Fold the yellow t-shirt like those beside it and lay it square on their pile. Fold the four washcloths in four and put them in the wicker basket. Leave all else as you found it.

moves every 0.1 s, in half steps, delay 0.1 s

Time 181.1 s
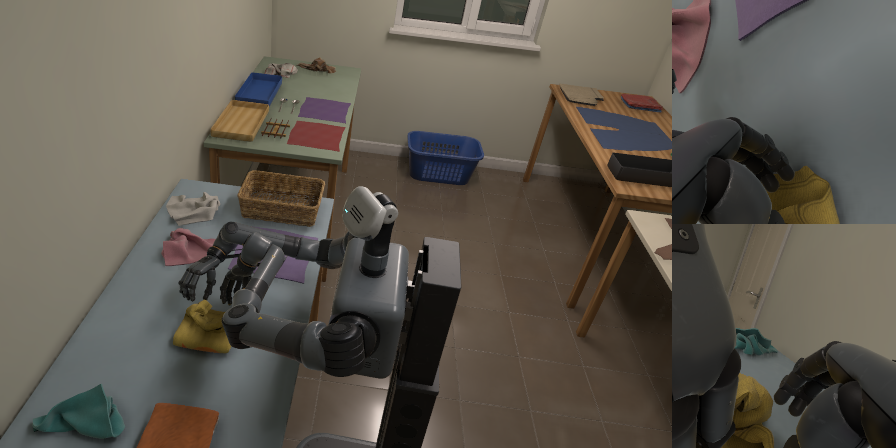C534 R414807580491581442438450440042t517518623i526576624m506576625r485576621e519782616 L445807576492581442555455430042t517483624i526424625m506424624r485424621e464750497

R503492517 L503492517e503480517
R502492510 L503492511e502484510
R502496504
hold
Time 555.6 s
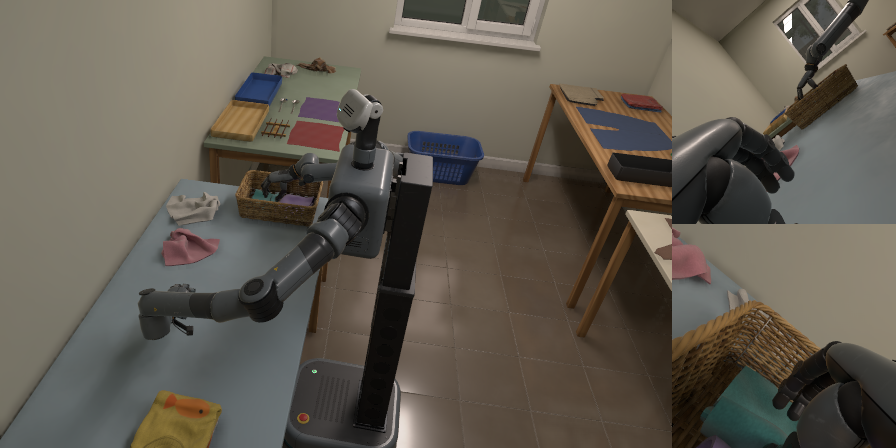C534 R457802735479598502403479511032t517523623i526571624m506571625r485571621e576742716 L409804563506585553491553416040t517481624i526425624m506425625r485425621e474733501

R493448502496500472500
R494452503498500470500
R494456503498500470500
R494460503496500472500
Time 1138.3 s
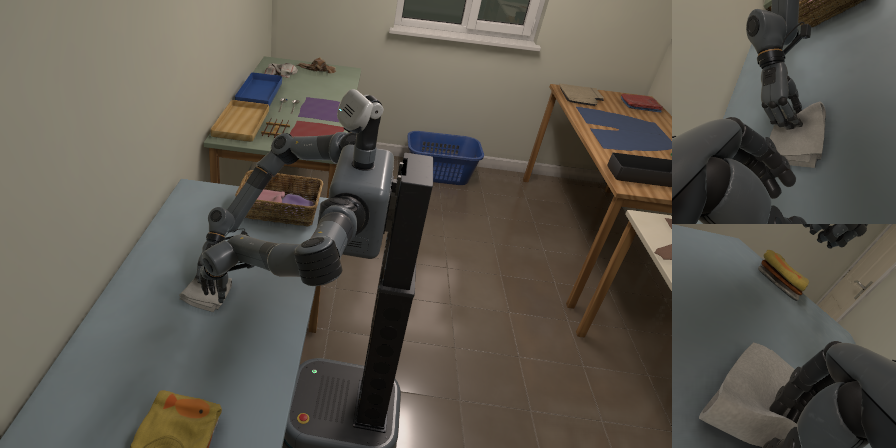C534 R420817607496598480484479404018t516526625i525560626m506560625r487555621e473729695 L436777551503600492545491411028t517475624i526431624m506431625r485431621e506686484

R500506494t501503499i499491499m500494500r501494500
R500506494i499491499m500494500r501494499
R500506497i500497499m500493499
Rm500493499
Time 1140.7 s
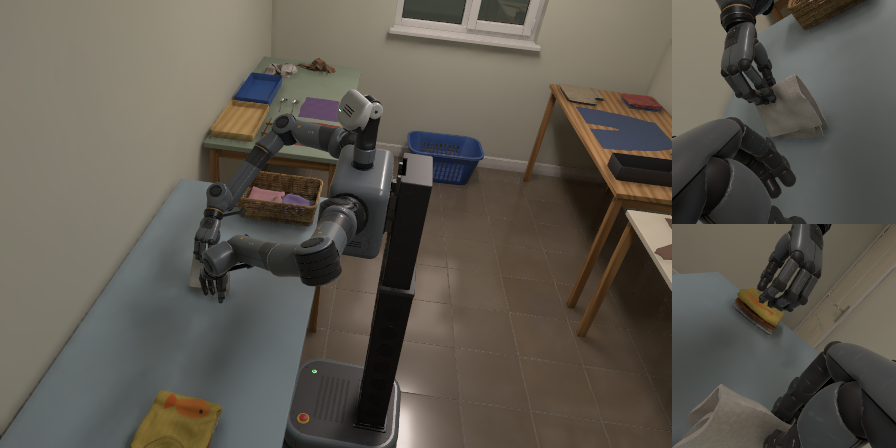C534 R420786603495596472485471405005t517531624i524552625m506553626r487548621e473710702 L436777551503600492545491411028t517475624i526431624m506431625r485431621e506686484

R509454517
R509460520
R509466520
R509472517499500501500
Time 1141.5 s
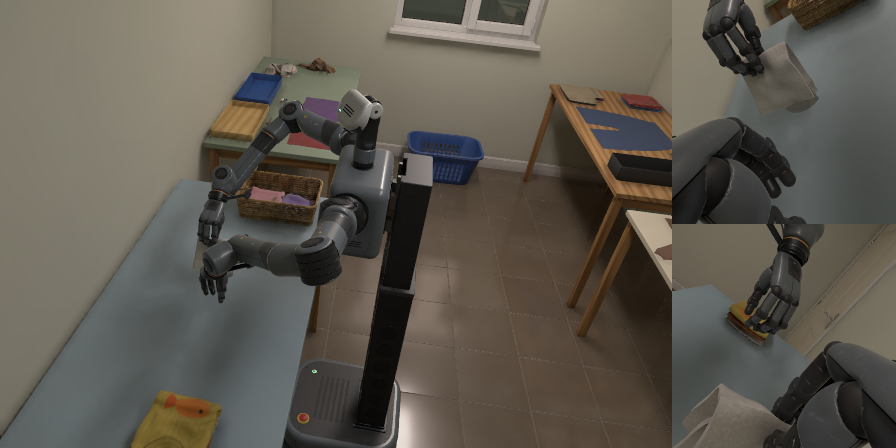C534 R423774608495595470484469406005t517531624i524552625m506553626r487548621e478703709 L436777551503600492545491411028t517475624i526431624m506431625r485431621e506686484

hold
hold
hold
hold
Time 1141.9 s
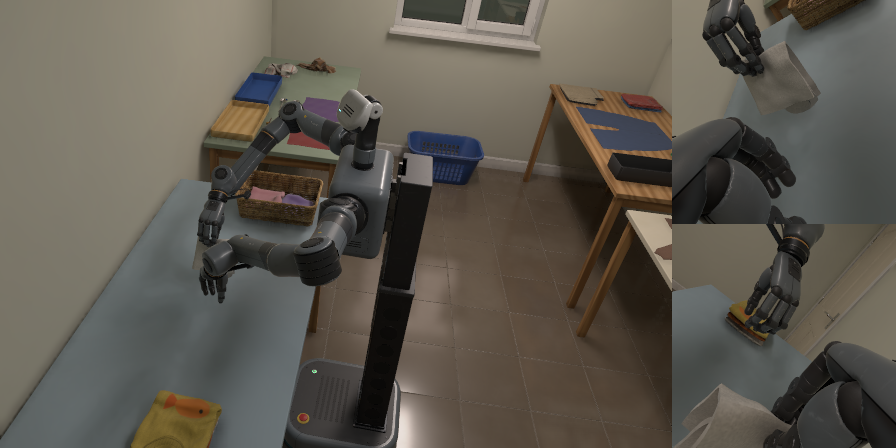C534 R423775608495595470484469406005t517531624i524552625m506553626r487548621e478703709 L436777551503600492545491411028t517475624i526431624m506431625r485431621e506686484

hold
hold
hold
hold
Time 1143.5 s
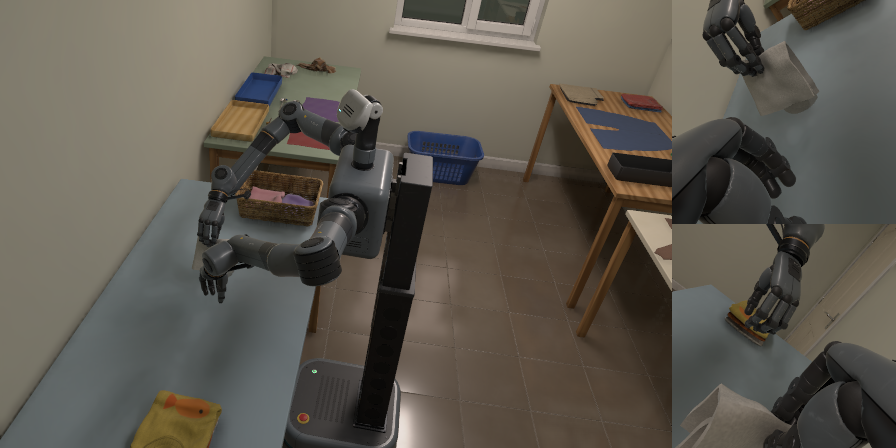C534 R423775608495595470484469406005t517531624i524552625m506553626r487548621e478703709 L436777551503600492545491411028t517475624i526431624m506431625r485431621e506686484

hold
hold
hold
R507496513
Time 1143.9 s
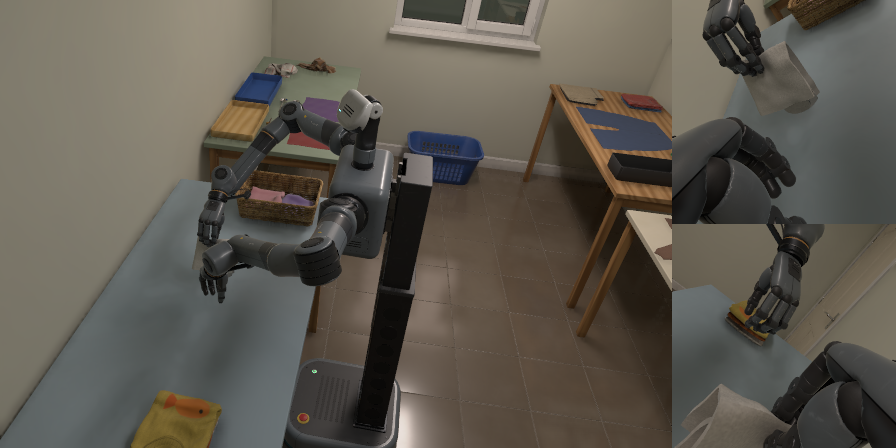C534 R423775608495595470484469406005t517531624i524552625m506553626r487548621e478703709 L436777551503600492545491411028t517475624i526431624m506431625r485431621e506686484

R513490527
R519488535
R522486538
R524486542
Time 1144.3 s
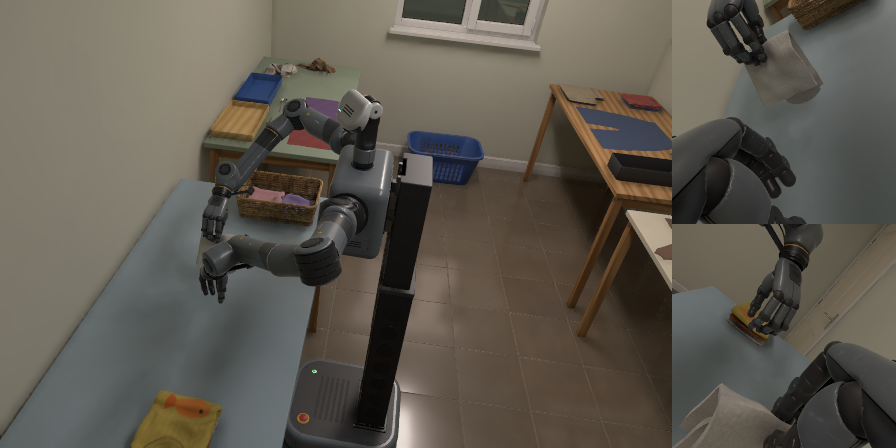C534 R426772615495595470484469406005t517531624i524552625m506553626r487548621e483701714 L436777551503600492545491411028t517475624i526431624m506431625r485431621e506686484

R525484546499502499500
R530484550
R534482554
R536484558
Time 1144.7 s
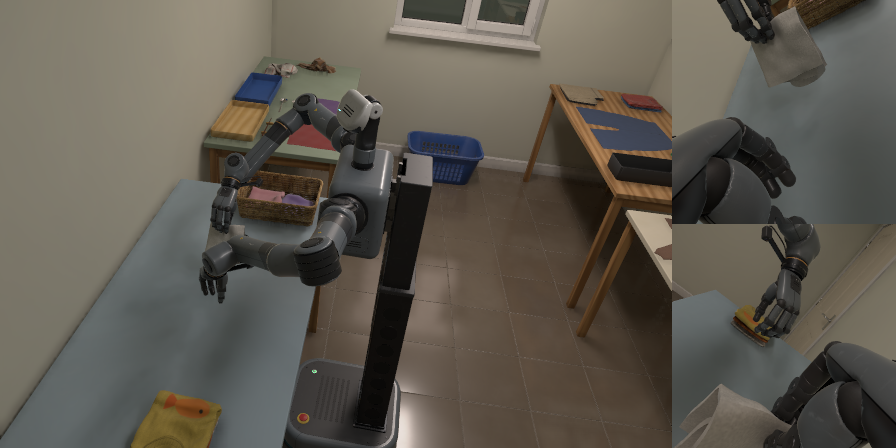C534 R432769626495595469482469407005t517531624i524552625m506553626r487548621e493698721 L436777551503600492545491411028t517475624i526431624m506431625r485431621e506686484

R537484560
R538486561
R540488563
R543490565
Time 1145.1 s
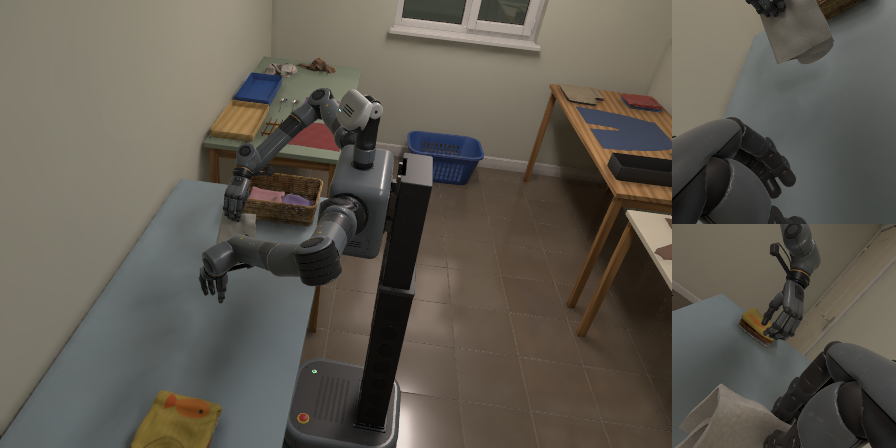C534 R440766639494595469482469407005t517531624i524552625m506553626r487548621e507694728 L436777551503600492545491411028t517475624i526431624m506431625r485431621e506686484

R544492567
R546494565503498500500
R548496565504498498500
R550496564
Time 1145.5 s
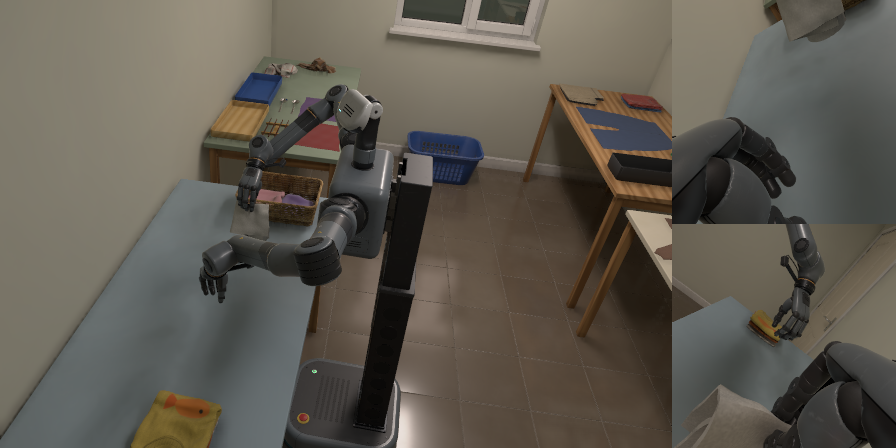C534 R450764653494595470483470406005t517531624i524552625m506553626r487548621e523691732 L436777551503600492545491411028t517475624i526431624m506431625r485431621e506686484

R550496564
R548498562501498499500
R548498562504498498500
R545498560
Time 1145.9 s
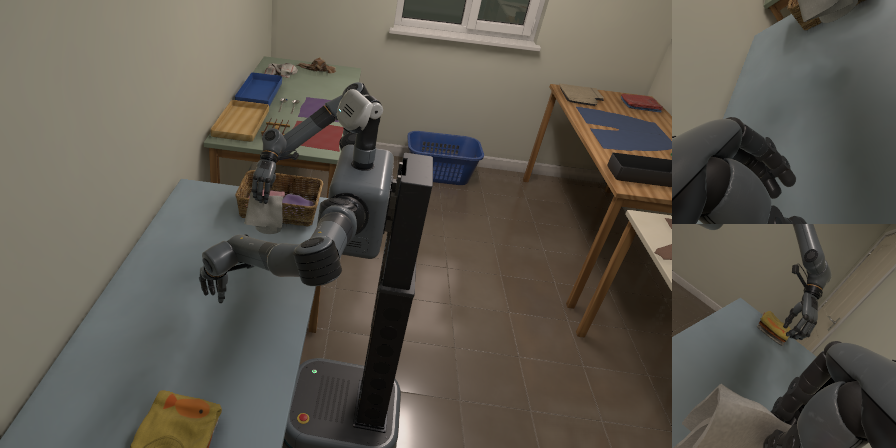C534 R461763667495596472483471406005t517531624i524552625m506553626r487548621e538688732 L436777551503600492545491411028t517475624i526431624m506431625r485431621e506686484

R544500558503498497500
R540502557
R535504556500498500500
R534508551
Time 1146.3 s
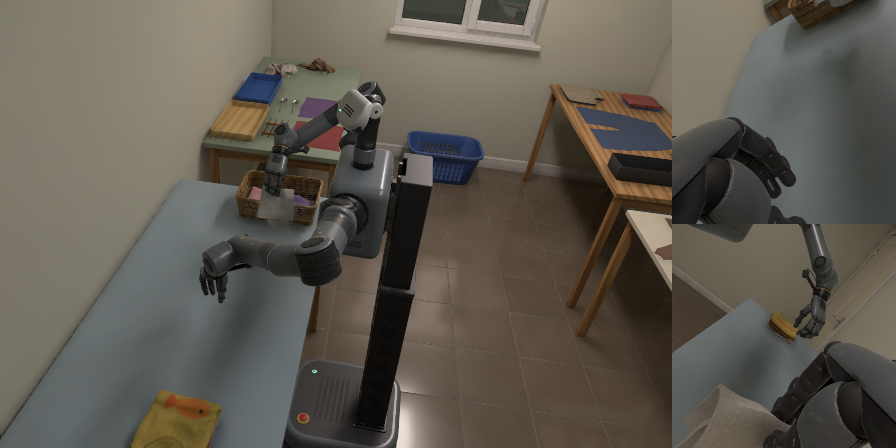C534 R470764679495596472484472405005t517531624i524552625m506553626r487548621e548686729 L436777551503600492545491411028t517475624i526431624m506431625r485431621e506686484

R532510547499498499500
R528512543
R524512539e515502495
R521510533500498500500e514504497
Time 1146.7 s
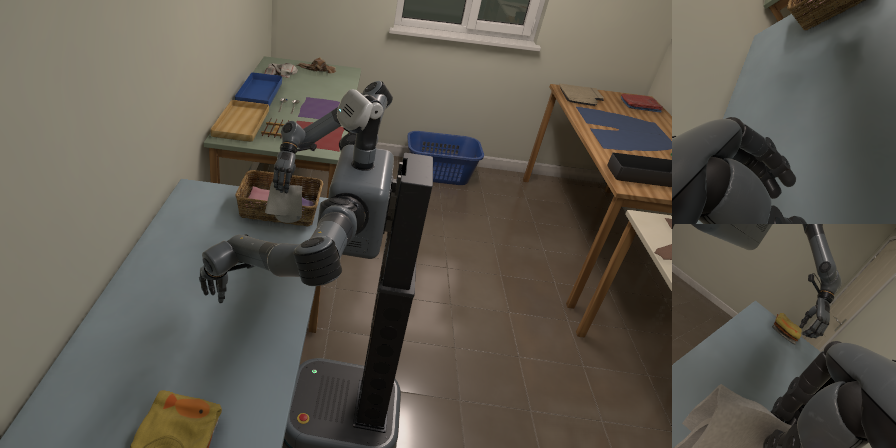C534 R476766688496596471485471406005t517531624i524552625m506553626r487548621e553685728 L436777551503600492545491411028t517475624i526431624m506431625r485431621e506686484

R516506526
R510504515
hold
hold
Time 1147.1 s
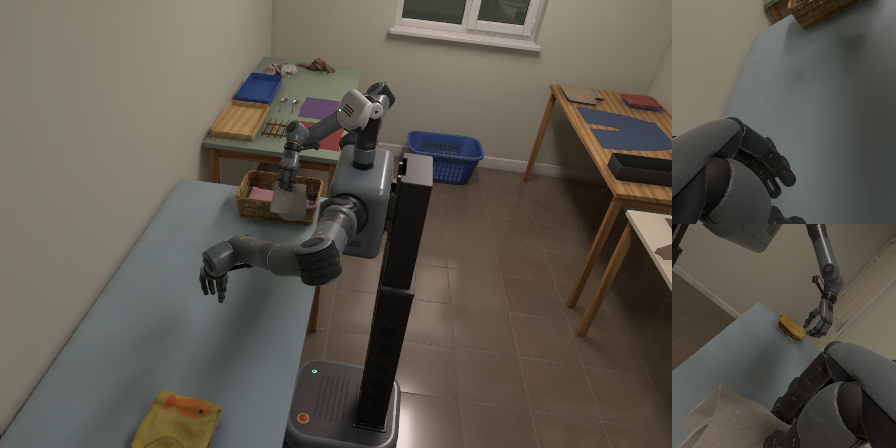C534 R478767692496596471486471405005t517531624i524552625m506553626r487548621e555685728 L436777551503600492545491411028t517475624i526431624m506431625r485431621e506686484

hold
R500500500
hold
hold
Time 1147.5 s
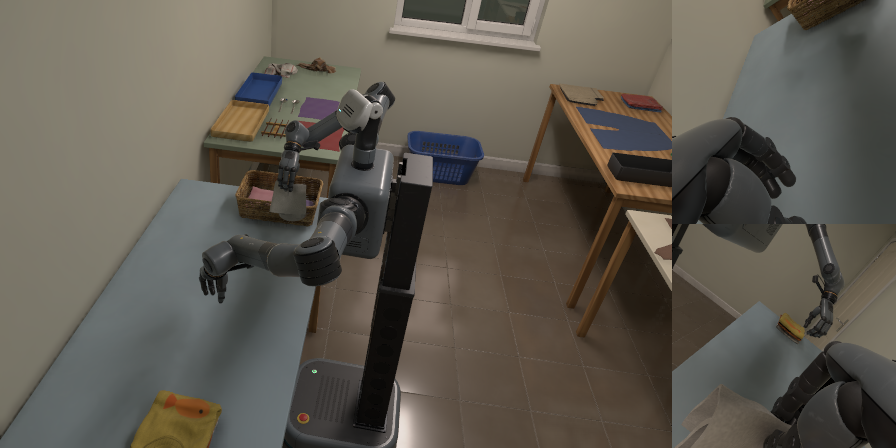C534 R478767692496596471486471405005t517531624i524552625m506553626r487548621e555685728 L436777551503600492545491411028t517475624i526431624m506431625r485431621e506686484

hold
hold
hold
hold
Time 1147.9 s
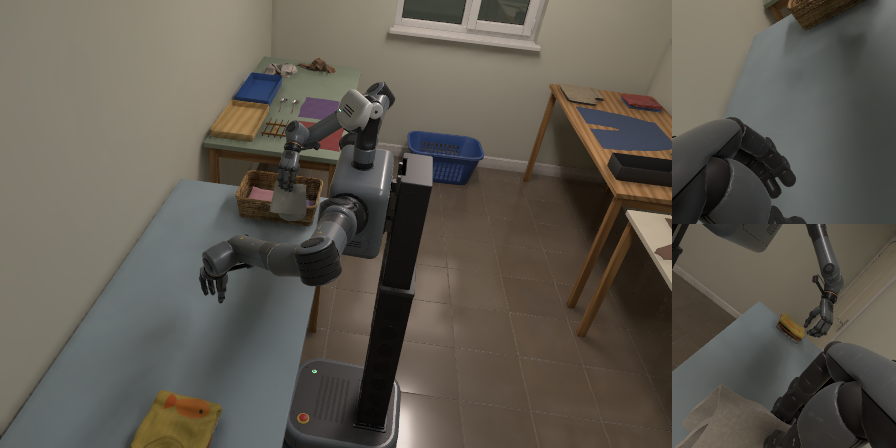C534 R478767692496596471486471405005t517531624i524552625m506553626r487548621e555685728 L436777551503600492545491411028t517475624i526431624m506431625r485431621e506686484

hold
hold
hold
hold
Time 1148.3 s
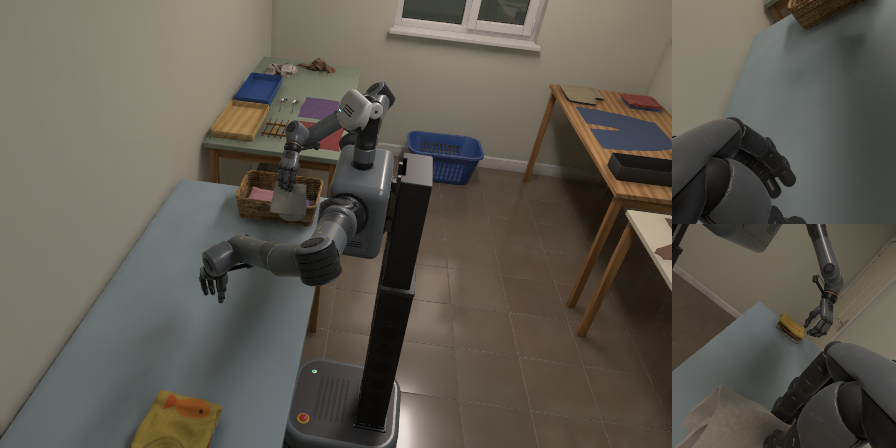C534 R478767692496596471486471405005t517531624i524552625m506553626r487548621e555685728 L436777551503600492545491411028t517475624i526431624m506431625r485431621e506686484

hold
R502504510
R503510520497500500500
R505514530
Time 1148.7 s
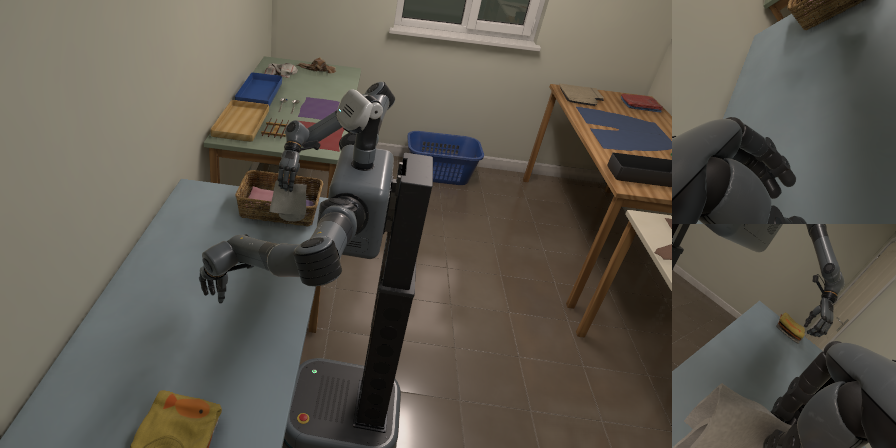C534 R478768694496595471486470406005t517531624i524552625m506553626r487548621e554685728 L436777551503600492545491411028t517475624i526431624m506431625r485431621e506686484

R504518534497498500500
R505520538
R505524541497500500500
R508528544
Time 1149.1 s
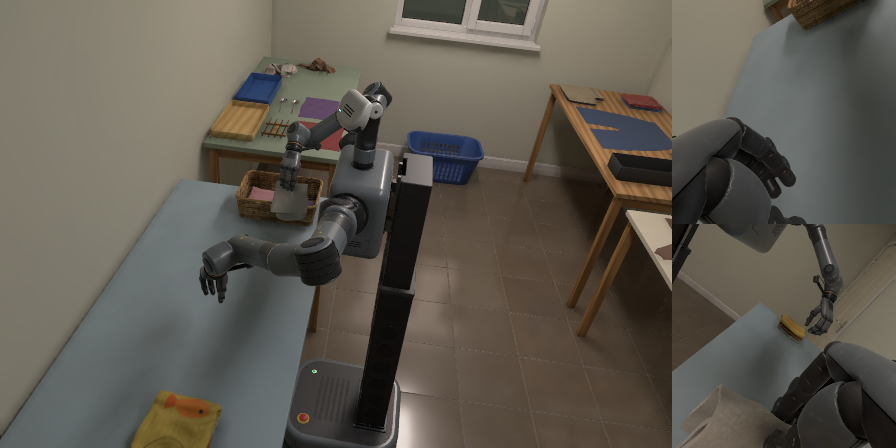C534 R479773702496595468486468406005t517531624i524552625m506553626r487548621e551686729 L436777551503600492545491411028t517475624i526431624m506431625r485431621e506686484

R508528544
R507532545
R507534545500498500500
R507536545
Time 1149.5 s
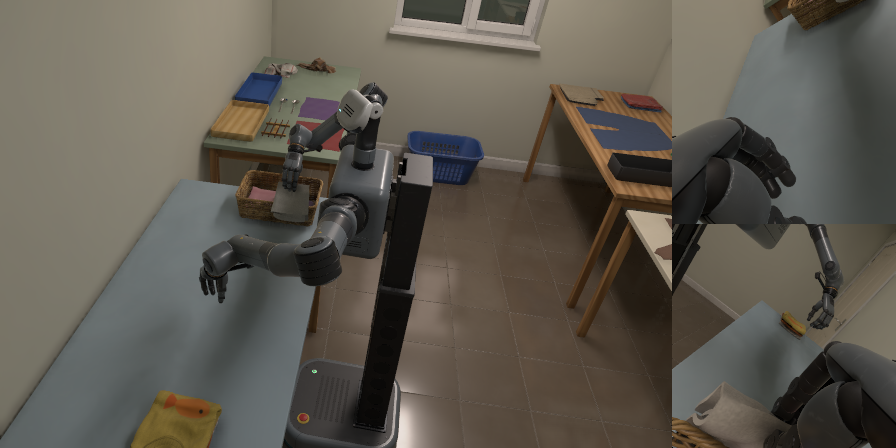C534 R481779712496595468486467406005t517531624i524552625m506553626r487548621e547688731 L436777551503600492545491411028t517475624i526431624m506431625r485431621e506686484

R507536545
R508536544503500500500
R507536542
R505534538506500500500
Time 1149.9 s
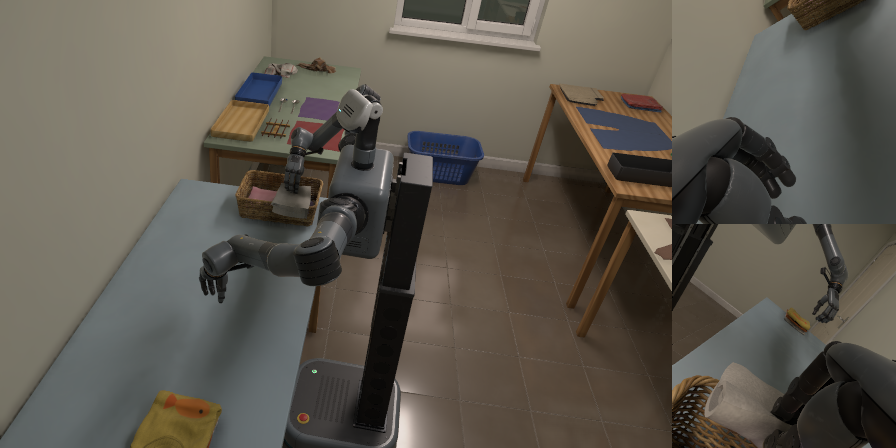C534 R482787721496595468487468406005t517531624i524552625m506553626r487548621e541691732 L436777551503600492545491411028t517475624i526431624m506431625r485431621e506686484

R505532535507500498500
R505528532507500498500
R505526530507500498500
R505522524506500500500
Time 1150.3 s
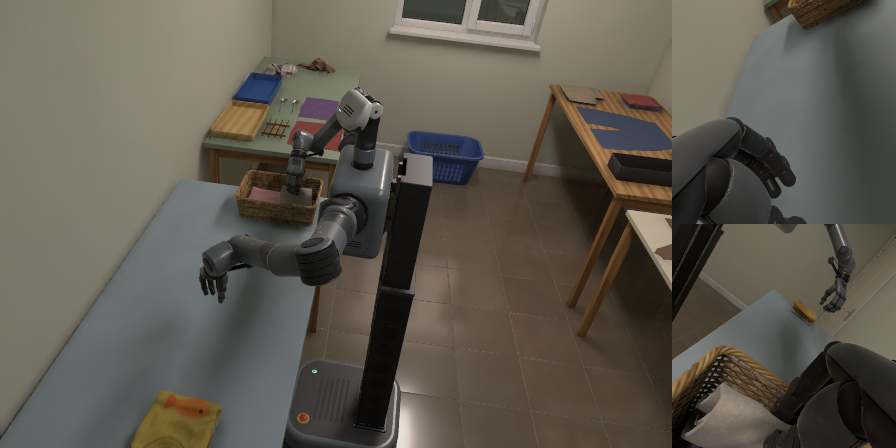C534 R483794729497596472486472405005t517531624i524552625m506553626r487548621e537694733 L436777551503600492545491411028t517475624i526431624m506431625r485431621e506686484

R503518517506500500500
R502510510
R500502503
hold
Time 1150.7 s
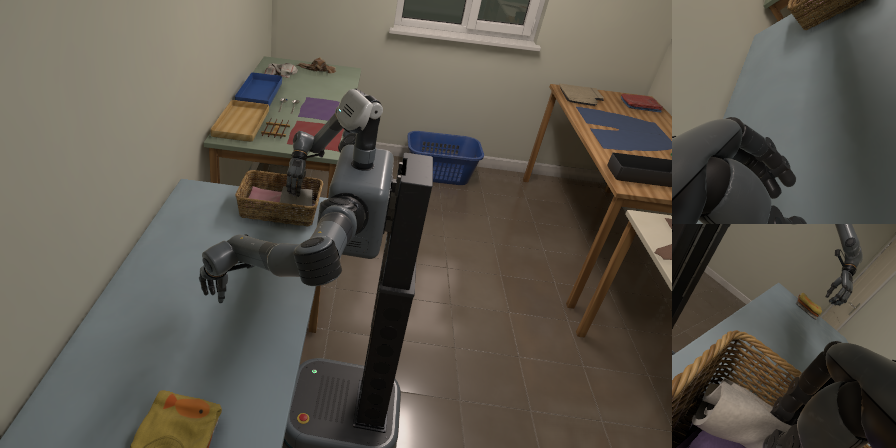C534 R484796731497597475486474404005t517531624i524552625m506553626r487548621e536695733 L436777551503600492545491411028t517475624i526431624m506431625r485431621e506686484

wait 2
R502502510503500500500
R503504520
R504508528506500500500
R504514531508500500500
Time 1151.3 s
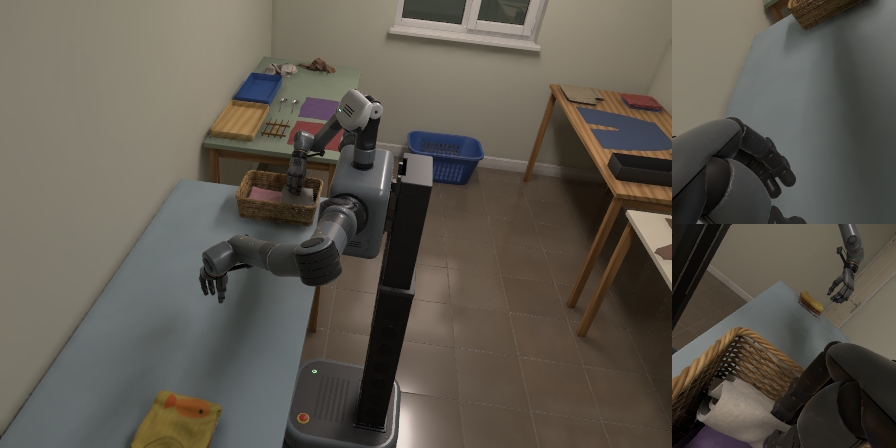C534 R484797735497597477486477404005t517531624i524552625m506553626r487548621e535696733 L436777551503600492545491411028t517475624i526431624m506431625r485431621e506686484

R505518532510500498500
R505520532510500498500
R505522530508500500500
R505522527507500498500
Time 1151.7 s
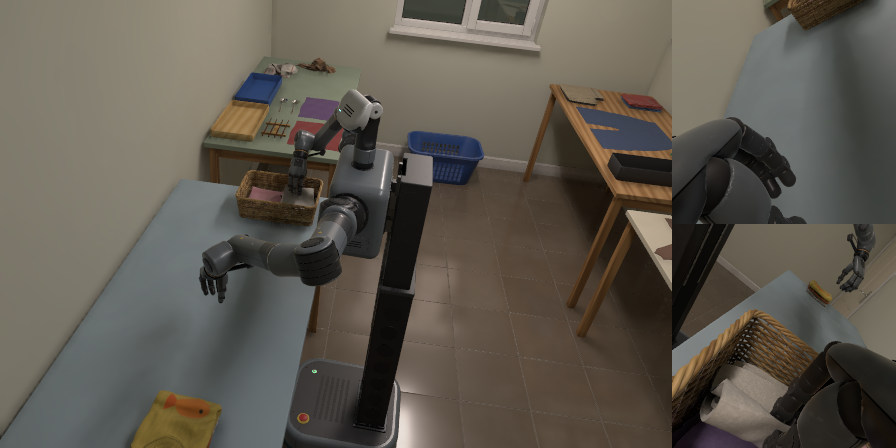C534 R485802742497599483486483403005t517530624i524551625m506552626r487548621e533698734 L436777551503600492545491411028t517475624i526431624m506431625r485431621e506686484

R503522520506500500500
R502520516506500500500
hold
hold
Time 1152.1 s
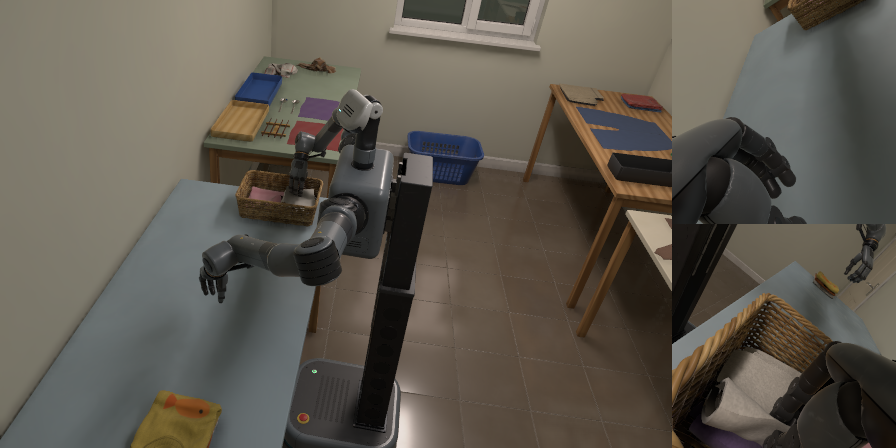C534 R486806745498599486486486402005t517530624i524551625m506552626r487548621e531701734 L436777551503600492545491411028t517475624i526431624m506431625r485431621e506686484

hold
hold
Rt503530489i499483493m500491495r500502501
Rt501513495i500500498m500504498r499508501
Rt500494499i502518501m500516500r498524501
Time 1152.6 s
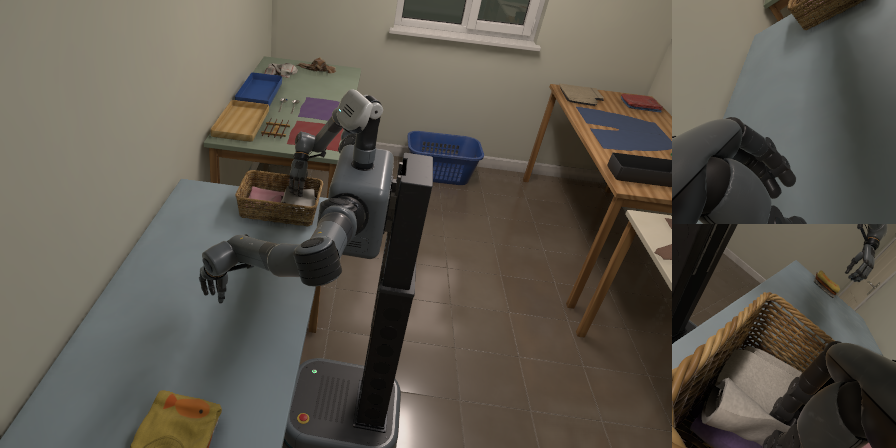C534 R486805745498599486486486402006t517530624i524551625m506553626r487549621e531701734 L436777551503600492545491411028t517475624i526431624m506431625r485431621e506686484

Rt500486500i502522500m500518500r498526500
Rt500483500i502520499m500515499
Rt500490500i501512498m500512499r499509499
Rt500497500i500505499m500507499
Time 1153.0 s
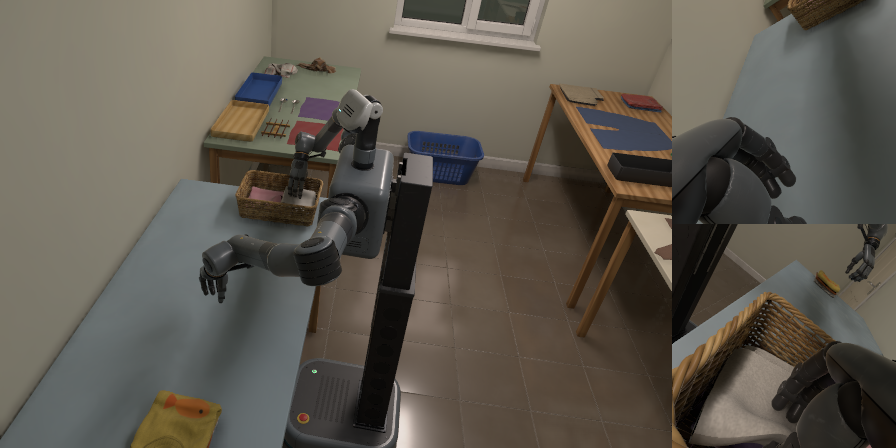C534 R486806745498599486486486402040t517517624i526574625m506572625r485575621e531701734 L436777551503600492545491411028t517475624i526431624m506431625r485431621e506686484

Ri500501500
Rt500501500
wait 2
R500500497
hold
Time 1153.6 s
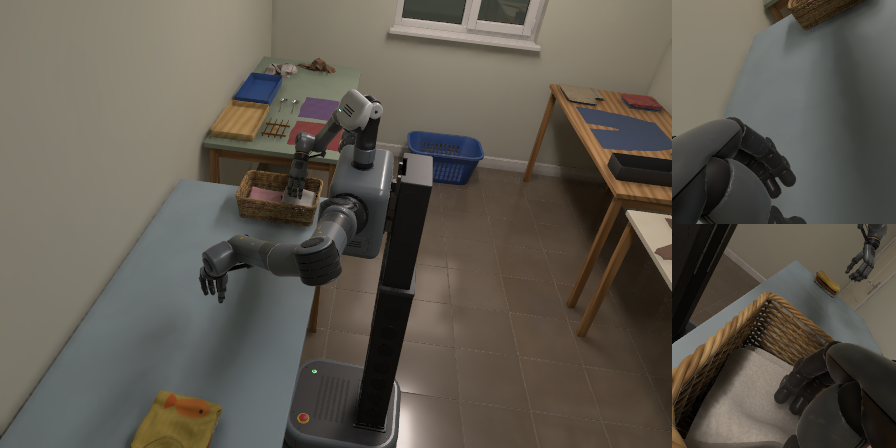C534 R486806745498599486486486402044t517517623i526577625m506577624r485577621e531700734 L436777551503600492545491411028t517475624i526431624m506431625r485431621e506686484

R500498497
hold
hold
R500500497
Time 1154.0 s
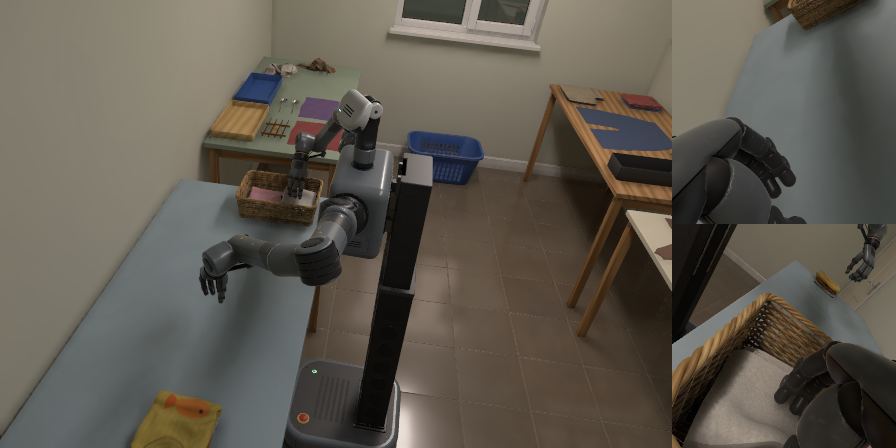C534 R486805745498599486486486402044t517517623i526577625m506577624r485577621e531700734 L436777551503600492545491411028t517475624i526431624m506431625r485431621e506686484

hold
R499498499
hold
hold
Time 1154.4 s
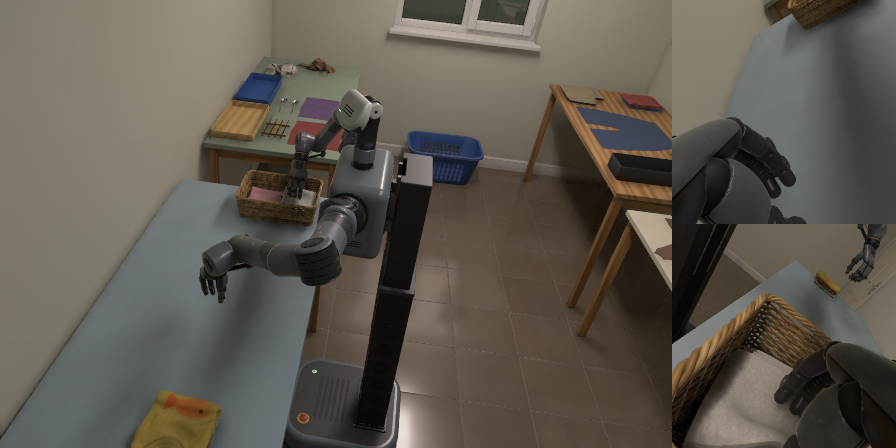C534 R485805744498599486486486402044t517517623i526577625m506577624r485577621e531700734 L436777551503600492545491411028t517475624i526431624m506431625r485431621e506686484

hold
R501490499
R501478499
R501468501
R501460501
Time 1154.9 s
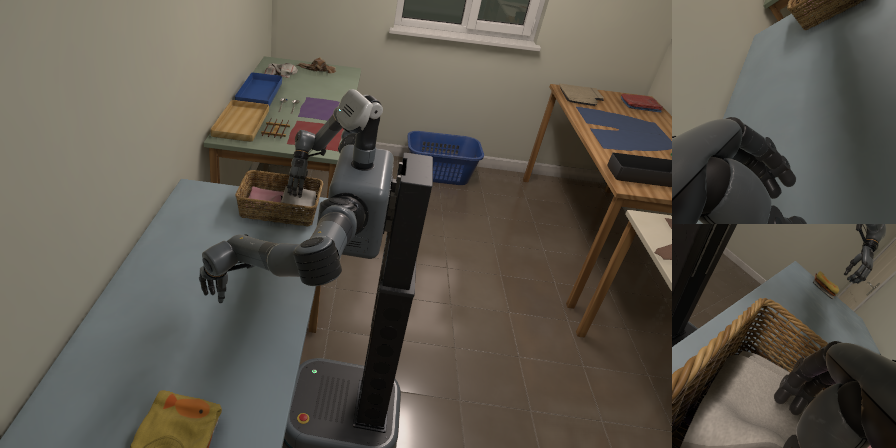C534 R486801744498599487486486402044t517517623i526577625m506577624r485577621e533698734 L436777551503600492545491411028t517475624i526431624m506431625r485431621e506686484

R500456500499502499500
R500454500
R499450501500500500500
R502448504
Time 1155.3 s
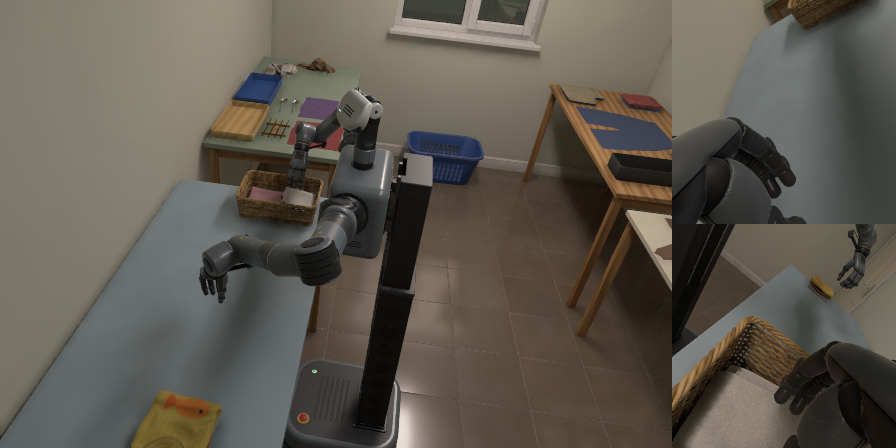C534 R486791745498599487485487402044t517517623i526577625m506577624r485577621e538693733 L436777551503600492545491411028t517475624i526431624m506431625r485431621e506686484

R500448506503500500500
R499452504
R497456506
R499460504
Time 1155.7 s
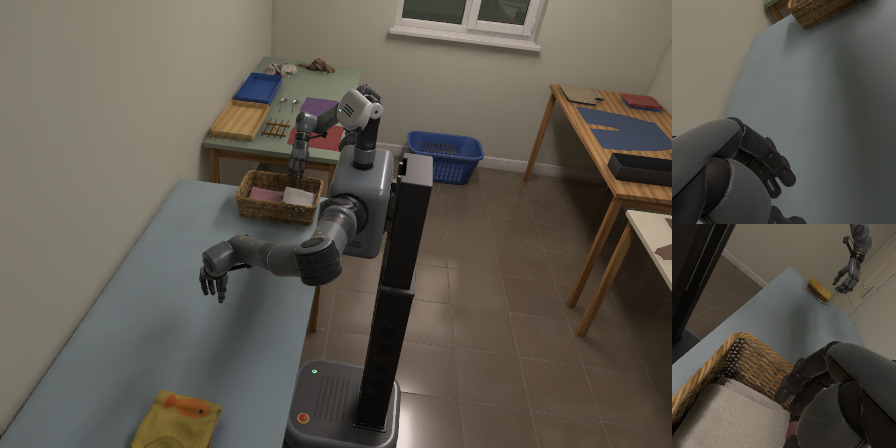C534 R485781746498599488485488402044t517517623i526577625m506577624r485577621e543689731 L436777551503600492545491411028t517475624i526431624m506431625r485431621e506686484

R500466506501500499500
R499474504
R500486503
R499494501
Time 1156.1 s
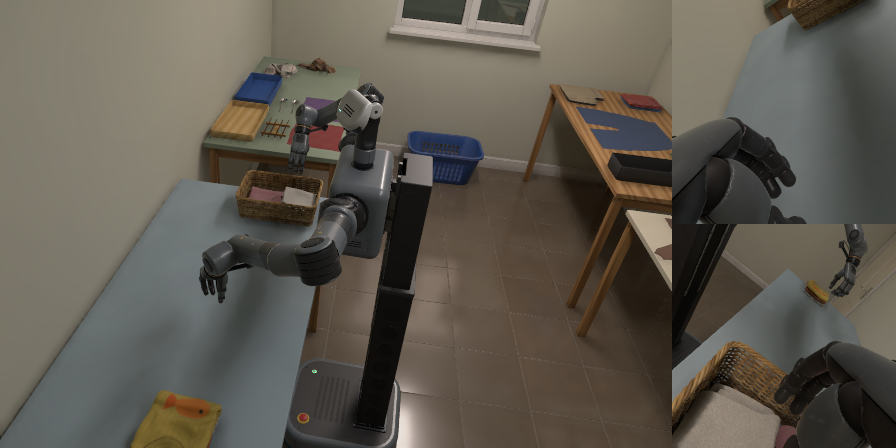C534 R485775747499599489485489402044t517517623i526577625m506577624r485577621e545688731 L436777551503600492545491411028t517475624i526431624m506431625r485431621e506686484

hold
hold
R503494497t500497500i500503500m500503500r500503500 Lt500504500i500497500m500497500r500497500
R503488494501502501500t500491500i501509500m500508500r499508500 Lt500509500i501491500m500491500r499491500
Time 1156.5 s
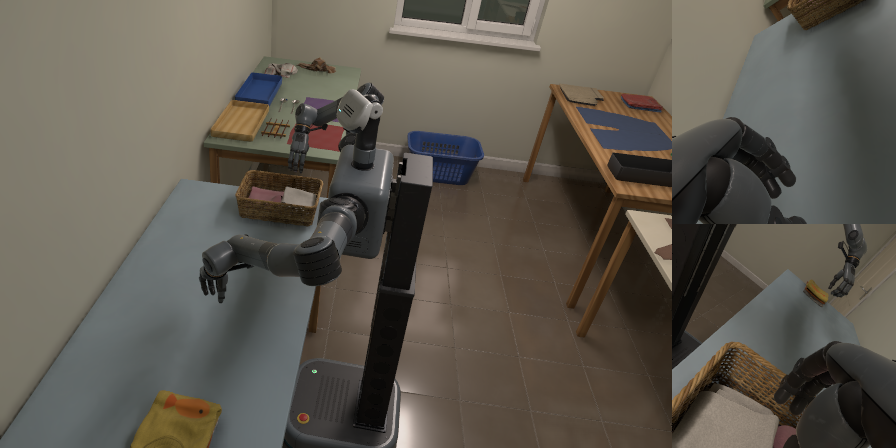C534 R485774747499599489485489402045t517516623i526577625m506578624r485578621e545688731 L436777551503600492545491411029t517476624i526430624m506430625r485430621e506686484

R503482491t500486500i501514500m500513500r499513500 Lt500514500i501486500m500486500r499488500
R503480489501502499500t500484500i502516500m500516500r499515500 Lt500517500i502484500m500484500r499484500
R504476487501502499500r499511500 Lt500518500i502483500m500483500r499484500
R504474487501504501500t500494500m500506500 Lt500514500i501487500m500486500r499486500
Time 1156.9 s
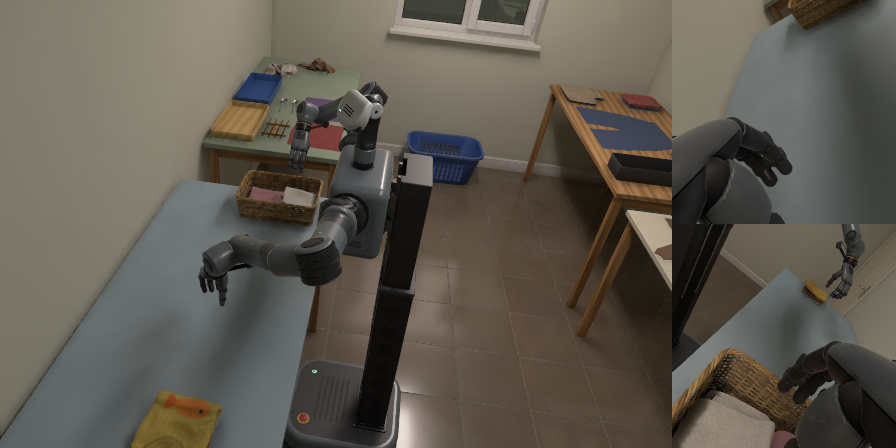C534 R486770745499600490484490402079t517499624i528595625m506595624r483594621e549686729 L436777551503600492545491411067t517495624i527411625m506412625r484412621e506686484

R505472486501504501500 Lr499491500
R505470486501504499500t500499500
R505470486e525498491 Lt500501500
R505470486500504500500
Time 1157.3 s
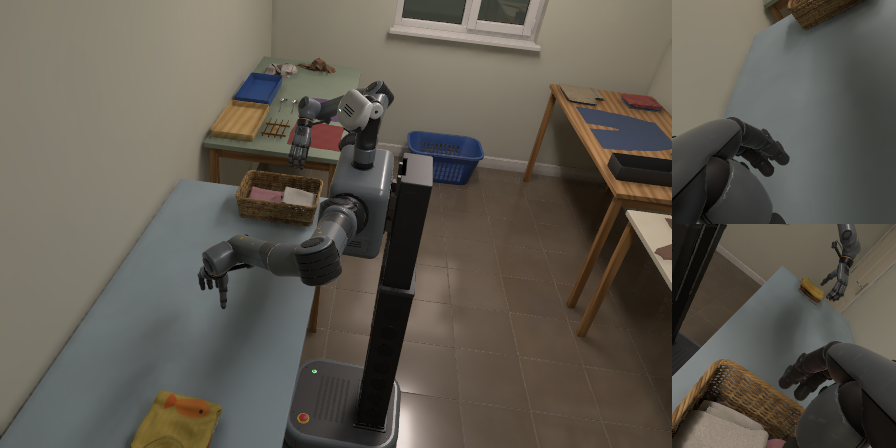C534 R487764742499600492481492402083t517497624i528596625m506596624r483596621e555684727 L436777551503600492545491411083t517503624i528404625m506403625r483403621e506686484

R504472487
R504474487501502499500
R504476487501502499500
R503476489501504501500
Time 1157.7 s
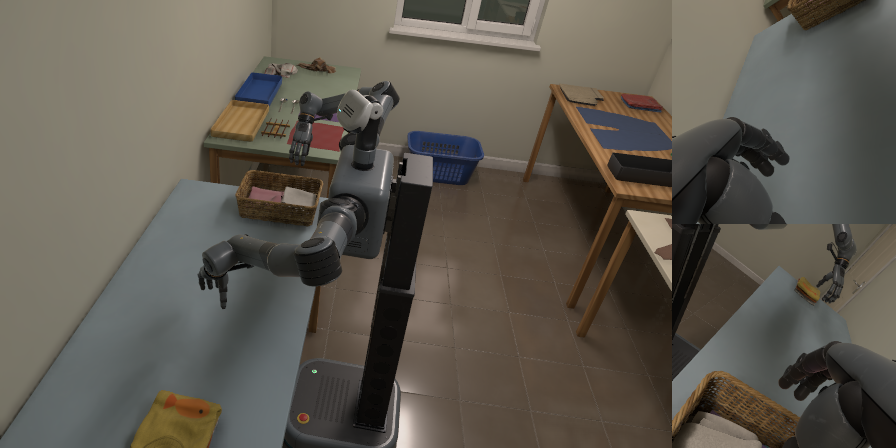C534 R488758739499600493479493403083t517497624i528596625m506596624r483596621e559683725 L436777551503600492545491411083t517503624i528404625m506403625r483403621e506686484

R501480490
R504486493500502500500
R503492497
hold
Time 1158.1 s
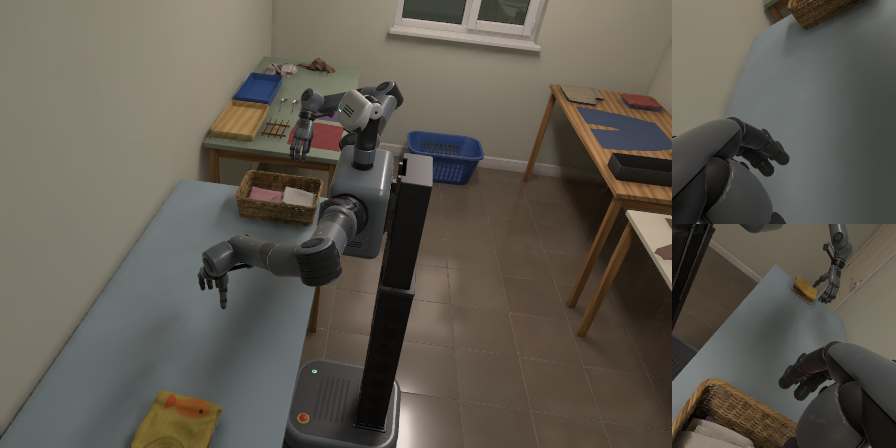C534 R489755737498600494477493403083t517497624i528596625m506596624r483596621e562682724 L436777551503600492545491411083t517503624i528404625m506403625r483403621e506686484

R500500500
hold
hold
hold
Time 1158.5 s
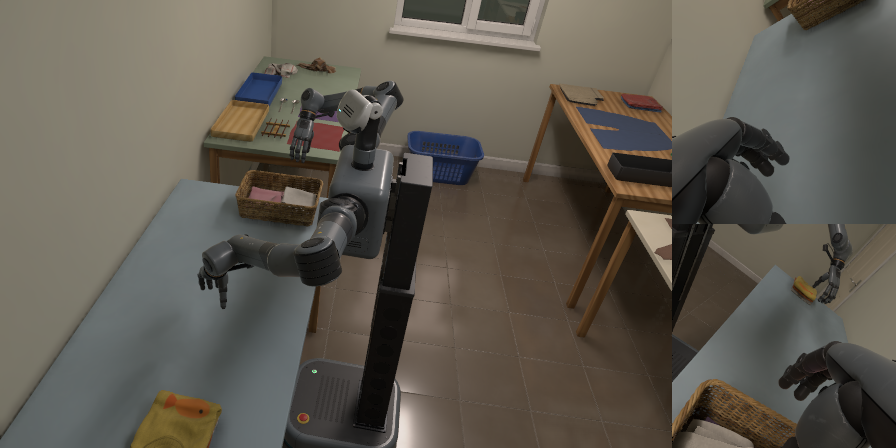C534 R488755737498600493477493403083t517497624i528596625m506596624r483596621e562682724 L436777551503600492545491411083t517503624i528404625m506403625r483403621e506686484

hold
hold
hold
hold
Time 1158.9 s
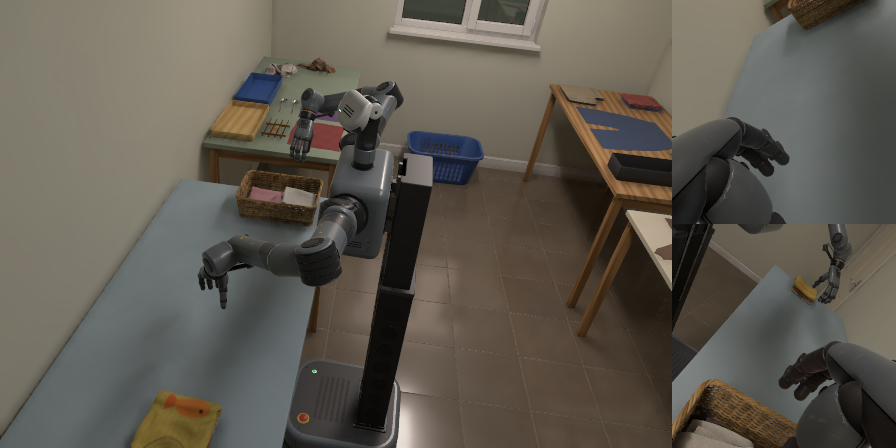C534 R489755737498600493477493403083t517497624i528596625m506596624r483596621e562682724 L436777551503600492545491411083t517503624i528404625m506403625r483403621e506686484

done
